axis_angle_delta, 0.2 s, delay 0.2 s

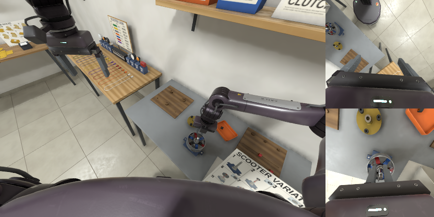R 422 -200 161, 0 -1 -100, -30 -96 1, 19. L 450 280 530, 0 0 -100, 0 100 0, 110. Base. Camera 130 4 757, 61 3 -80, 6 -100 0

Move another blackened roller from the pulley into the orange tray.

right position: -2.6 3.3 2.0; rotation: 0.00 0.00 -1.00 38.3
left position: 0.0 0.1 0.0; rotation: -0.27 -0.94 -0.19 0.1
